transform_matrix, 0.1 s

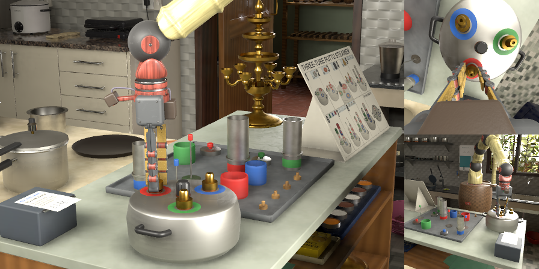R 605 451 127, -1 -1 -100, -46 89 -1, 30. Base. Camera -153 1505 571, 50 -82 -26, -85 -52 -1
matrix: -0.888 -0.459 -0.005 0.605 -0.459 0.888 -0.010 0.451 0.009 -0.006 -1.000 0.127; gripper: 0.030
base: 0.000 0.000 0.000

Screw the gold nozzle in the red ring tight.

matrix: -0.962 -0.273 -0.008 0.605 -0.273 0.962 -0.009 0.451 0.011 -0.007 -1.000 0.127; gripper: 0.025
